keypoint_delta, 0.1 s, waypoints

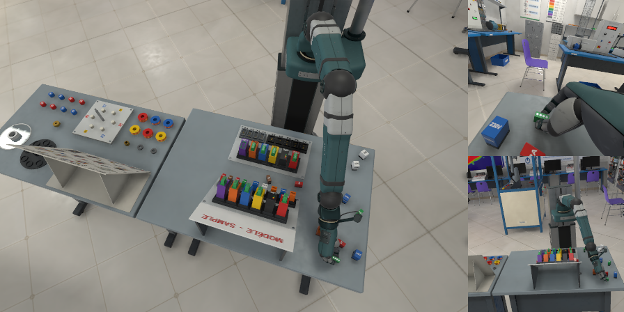R 308 1029 185, 42 86 -30, -58 0 -81, 1, tips 15 35 125, 16 58 126, 7 44 66. Base. Camera 1044, -4 86 52, 100 5 0

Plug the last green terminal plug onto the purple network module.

R492517518516474460518475470t501505499i501494498m500500500 B500500500
